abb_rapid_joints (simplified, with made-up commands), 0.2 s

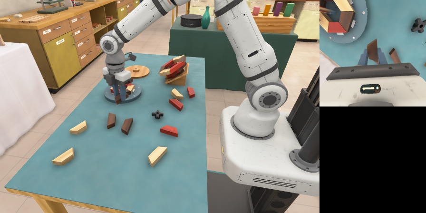R joints -1 29 98 0 53 114, 605 7 77, 0 0 -100, -91 41 0, 27. Torso joints 434. Base. Camera 313 630 513, 16 -79 -59, -98 -19 0
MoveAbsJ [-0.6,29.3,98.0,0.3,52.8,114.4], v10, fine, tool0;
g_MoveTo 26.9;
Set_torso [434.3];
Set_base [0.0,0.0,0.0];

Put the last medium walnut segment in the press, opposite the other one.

MoveAbsJ [5.2,29.2,97.2,0.3,53.6,111.2], v300, fine, tool0;
g_MoveTo 0.5;
